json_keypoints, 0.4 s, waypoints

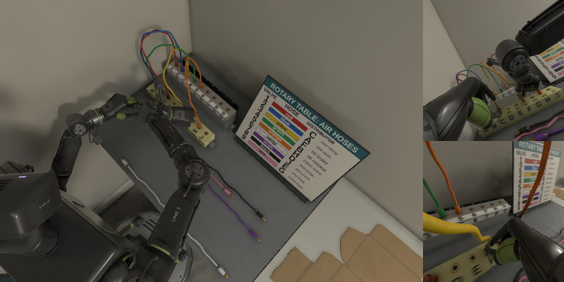R 590 91 71, 38 25 -89, 52 -86 -2, 0, tips 22 34 125, 16 55 126, 6 43 71, -10 40 63, -21 40 57. L 465 214 152, 61 -34 -72, -73 12 -67, 13, tips 15 -27 124, 15 -67 125, 7 -44 74, -10 -40 66, -21 -39 59. Base. Camera 178 -307 1034, 35 23 -91, 57 -82 1
{"right": {"points": [545.3, 60.4, 178.0, 585.2, 99.2, 71.2, 595.6, 81.9, 70.7], "thumb": [21.8, 34.0, 124.8], "index": [16.0, 55.2, 126.1], "middle": [6.4, 43.2, 70.9], "ring": [-10.0, 40.4, 62.6], "little": [-21.5, 40.1, 56.6]}, "left": {"points": [392.3, 255.6, 237.9, 452.9, 216.4, 140.6, 477.0, 212.3, 162.8], "thumb": [14.7, -27.2, 124.0], "index": [15.4, -66.8, 125.1], "middle": [6.5, -43.5, 74.2], "ring": [-9.8, -40.1, 65.9], "little": [-21.5, -38.8, 59.3]}, "base": [0.0, 0.0, 0.000]}

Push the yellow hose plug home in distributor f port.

{"right": {"points": [540.9, 59.0, 185.5, 578.4, 102.7, 79.0, 594.9, 75.0, 78.3], "thumb": [14.5, 26.8, 124.5], "index": [14.8, 67.0, 125.5], "middle": [6.4, 43.2, 73.9], "ring": [-10.0, 40.3, 65.1], "little": [-21.5, 39.8, 59.0]}, "left": {"points": [404.9, 242.8, 242.0, 461.1, 216.3, 138.0, 486.3, 211.2, 158.1], "thumb": [14.7, -27.3, 124.0], "index": [15.3, -66.3, 125.0], "middle": [6.4, -43.5, 73.7], "ring": [-9.9, -40.0, 65.9], "little": [-20.9, -39.0, 59.2]}, "base": [0.0, 0.1, 0.000]}
